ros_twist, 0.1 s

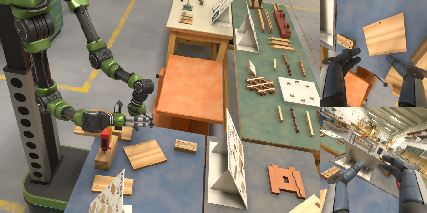R 578 -328 1161, 98 17 1, 14 -82 55, 40, tips 0 -29 145, 12 28 146, -12 28 147. L 551 -160 966, 36 -4 -93, -91 -22 -35, 59, tips 0 39 145, 12 -38 146, -12 -38 146. Base. Camera 697 -1358 2108, -5 77 -64, 99 14 9

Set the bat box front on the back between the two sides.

right_twist: {linear: {x: 0.011, y: 0.059, z: -0.085}, angular: {x: -0.53, y: -0.13, z: 0.45}}
right_gripper: {position: 0.040}
right_thumb: {thumb_x: 0.000, thumb_y: 0.000, thumb_z: 0.000}
right_index: {index_x: 0.000, index_y: 0.000, index_z: 0.000}
right_middle: {middle_x: 0.000, middle_y: 0.000, middle_z: 0.000}
left_twist: {linear: {x: -0.019, y: 0.034, z: -0.076}, angular: {x: 0.14, y: -0.14, z: -0.68}}
left_gripper: {position: 0.059}
left_thumb: {thumb_x: 0.000, thumb_y: 0.000, thumb_z: 0.000}
left_index: {index_x: 0.000, index_y: 0.000, index_z: 0.000}
left_middle: {middle_x: 0.000, middle_y: 0.000, middle_z: 0.000}
cmd_vel: {linear: {x: 0.000, y: 0.000}, angular: {z: 0.00}}
